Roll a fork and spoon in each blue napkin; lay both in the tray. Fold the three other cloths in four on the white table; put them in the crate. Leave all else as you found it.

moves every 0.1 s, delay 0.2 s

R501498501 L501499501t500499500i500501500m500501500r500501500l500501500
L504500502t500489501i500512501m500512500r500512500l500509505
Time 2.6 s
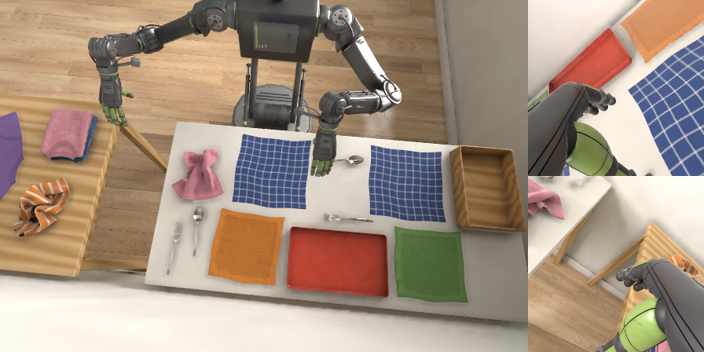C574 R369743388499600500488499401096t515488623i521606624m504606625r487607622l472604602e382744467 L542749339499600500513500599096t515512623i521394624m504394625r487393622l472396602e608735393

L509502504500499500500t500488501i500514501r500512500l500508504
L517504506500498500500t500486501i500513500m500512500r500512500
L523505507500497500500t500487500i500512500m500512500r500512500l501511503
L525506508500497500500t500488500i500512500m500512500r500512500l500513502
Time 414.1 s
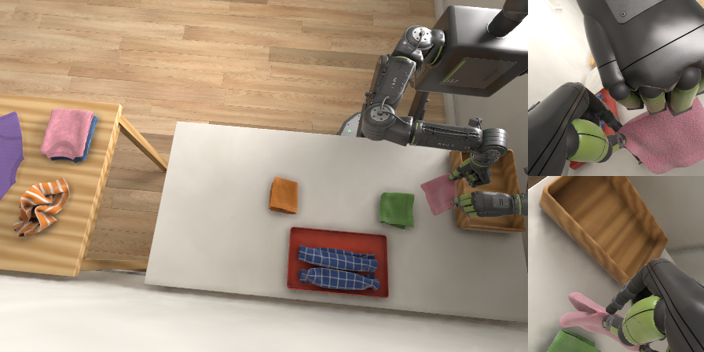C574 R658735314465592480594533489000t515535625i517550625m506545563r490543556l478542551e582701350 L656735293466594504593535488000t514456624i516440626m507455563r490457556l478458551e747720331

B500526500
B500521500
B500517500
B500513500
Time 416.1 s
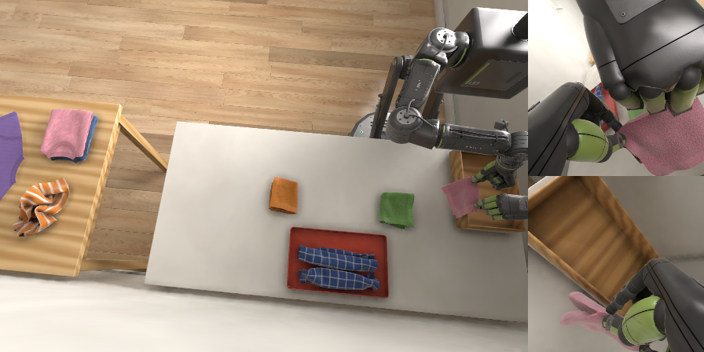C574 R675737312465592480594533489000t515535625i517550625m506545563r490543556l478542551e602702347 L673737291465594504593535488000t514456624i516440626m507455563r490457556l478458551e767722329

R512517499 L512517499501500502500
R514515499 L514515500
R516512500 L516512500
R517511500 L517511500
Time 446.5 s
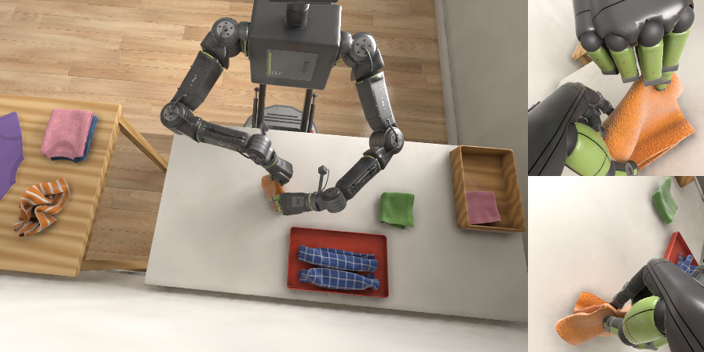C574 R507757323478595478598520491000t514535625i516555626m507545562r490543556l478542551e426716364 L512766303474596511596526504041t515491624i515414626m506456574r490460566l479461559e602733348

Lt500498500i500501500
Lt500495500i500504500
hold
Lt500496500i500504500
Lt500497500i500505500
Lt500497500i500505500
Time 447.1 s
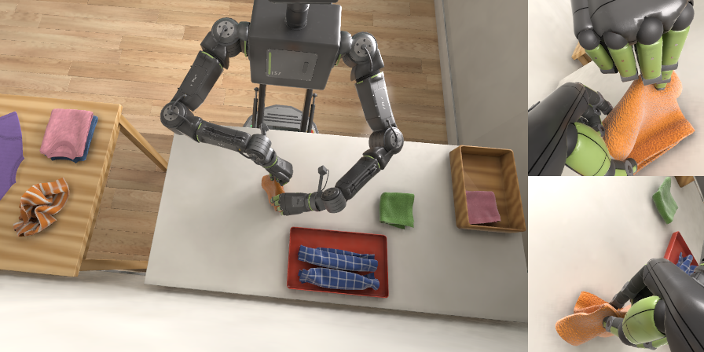C574 R507757323479595478598520491000t514535625i516555626m507545562r490543556l478542551e426716364 L512766303474596511596526504036t515488624i515417626m506456574r490460566l479461559e602733348

Lt500497500i500505500
Lt500496500i500506500
Lt500496500i500506500
Lt500496500i500506500
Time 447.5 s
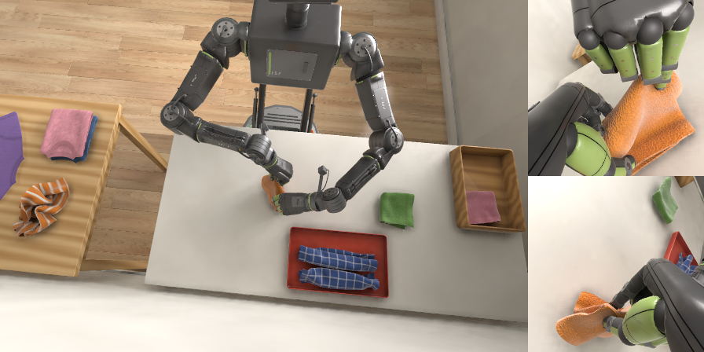C574 R507757323479595478598520491000t514535625i516555626m507545562r490543556l478542551e426716364 L512766303474596511596526504030t515484624i515423626m506456574r490460566l479461559e602733348

Lt500496500i500506500
Lt500496500i500506500
Lt500496500i500507500
Lt500496500i500507500
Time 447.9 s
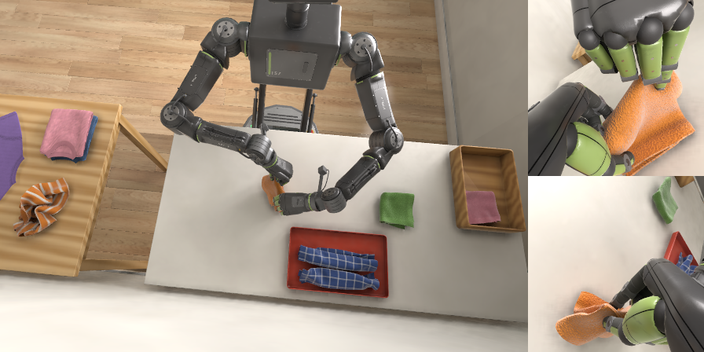C574 R507757323479595478598520491000t514535625i516555626m507545562r490543556l478542551e426716364 L512766303474596511596526504022t515480624i515429626m506456574r490460566l479461559e602733348

Lt500496500i500507500
Lt500496500i501507500
Lt500495500i501507500
Lt500495500i501507500
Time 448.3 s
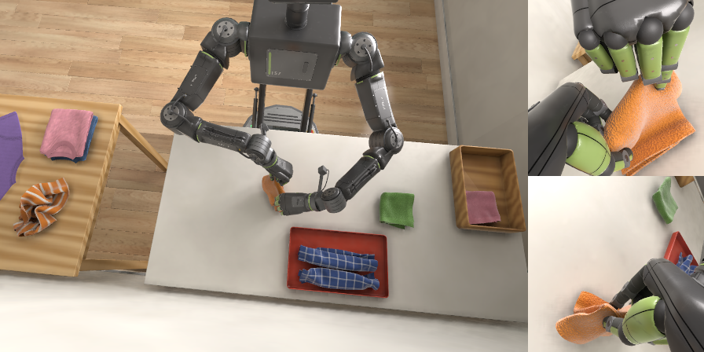C574 R507757323479595478598520491000t514535625i516555626m507545562r490543556l478542551e426716364 L512766303474596511596526504013t515475624i515438626m506456574r490460566l479461559e602733348

Lt500495500i501508499
Lt500495500i501508498
Lt500494500i501508498
Lt500493499
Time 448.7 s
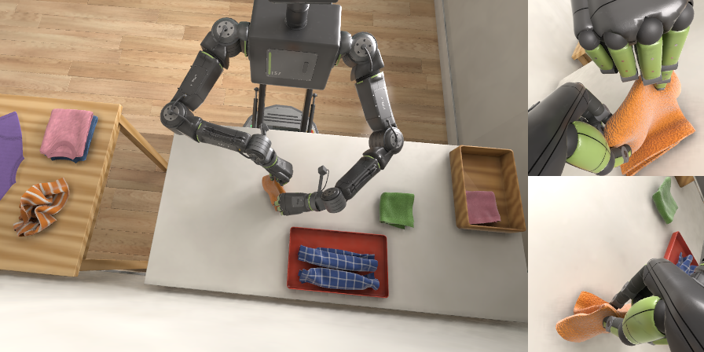C574 R507757323479595478598520491000t514535625i516555626m507545562r490543556l478542551e426716364 L512766303474596511596526504006t515471625i516444627m506456574r490460566l479461559e602733348

Lt501493498i501507498
Lt502485496i503515495m500500497r500500498l500500498
Lt502478493i504521491r500500497l501500497
Lt502477493i504522491m500500497
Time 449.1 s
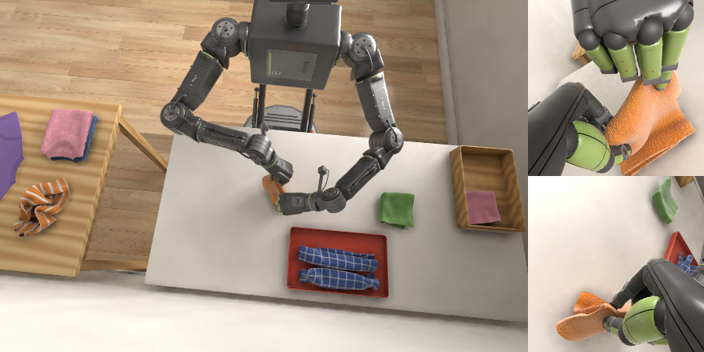C574 R507757323479595478598520491000t514535625i516555626m507545562r490543556l478542551e426716364 L512766303474596511596526504004t515470625i516446626m506456574r490460566l479461559e602733348

Lm500500497r500500497l501499497
Lm500500497r500500497
Li504521491m500500497l500500498
Lm500500497r500500497l500500498
R500499501500499501500 L499497501m500500497l500500498
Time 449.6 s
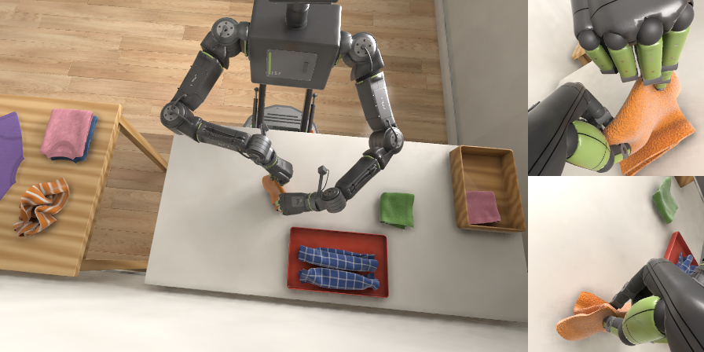C574 R507757323479595478598520491000t514535625i516555626m507545562r490543556l478542551e426716364 L512766303474596511596526504002t515469625i516448626m506456569r490460561l479460555e602733348

R499498501500499502500 L498494500498501500500m500500497r500499497l500499498
R499498501500499503500 L496490499497502500500m500500497l500499498
R498498501500499503500 L495488499497502500500r499499498
R498498501500498503500 L494488498497502501500m500499498r499499499l500499499
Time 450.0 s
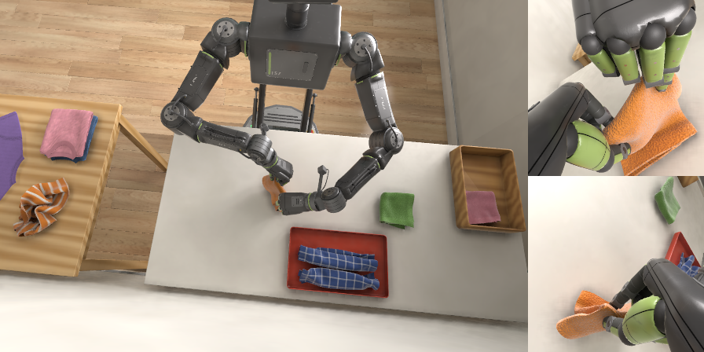C574 R506757323476595478597522492000t514535625i516555626m507545562r490543556l478542551e427715363 L511764303474596510597526502002t515469625i516448626m506456565r491459557l479459552e601732347

R498498501500498504500 L493490498497502501500
R499498502501498504500 L491492499497501502500r500498499
R499499501501498503500 L490494500497501502500
R499499501500498502500 L491495501498501502500
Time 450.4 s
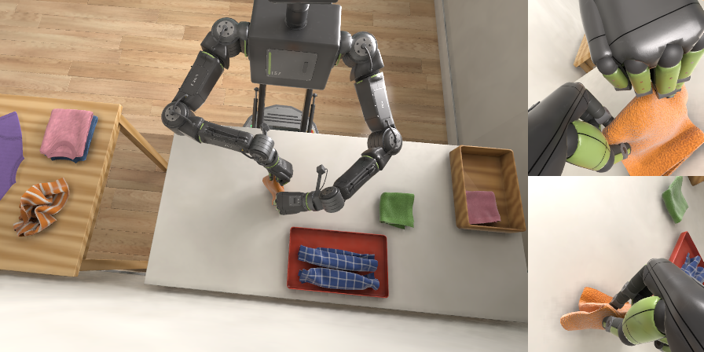C574 R506756323472593478596528495000t514535625i516554626m507545562r490543556l478542551e428713362 L508760302472596506596528498002t515469625i516448626m506455563r490458556l478458551e599731346

R499499501500498502500 L494496500
L497498500499500501500
hold
hold
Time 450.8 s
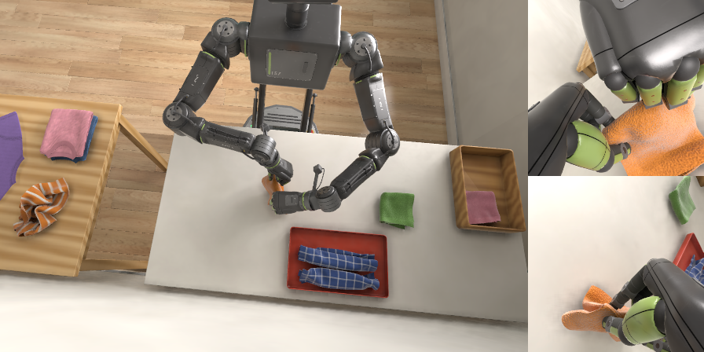C574 R505756323470593478595530497000t515535625i516554626m507545562r490543556l478542551e429713361 L505759302471596505596529497002t515469625i516448626m506455563r490457556l478458551e597731346

hold
hold
R498500502499500503500 L498500502500500503500
R496501502499500506500 L496501502500499506500
R494503502499500509500 L494502502499499509500
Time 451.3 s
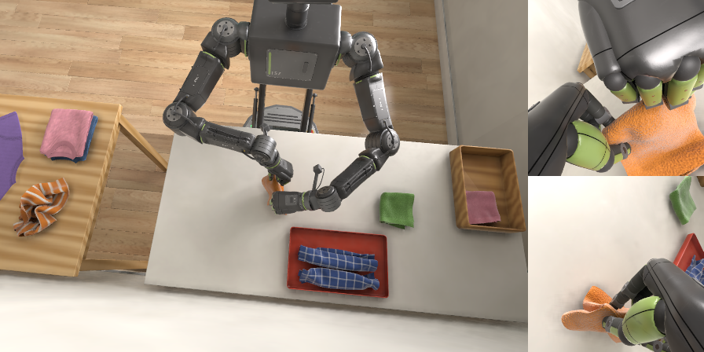C574 R505756323469593478595531497000t515535625i516554626m507545562r490543556l478542551e429713361 L505759302470595504595530497002t515469625i516448626m506455563r490457556l478458551e597732346

R493505502500500511500 L493503502499500512500
R493506502500500510500 L493505503499500512500
R494507502499499508500e505495497 L494507503499500510500
R496509502499499505500 L495509502500500506500e497509505
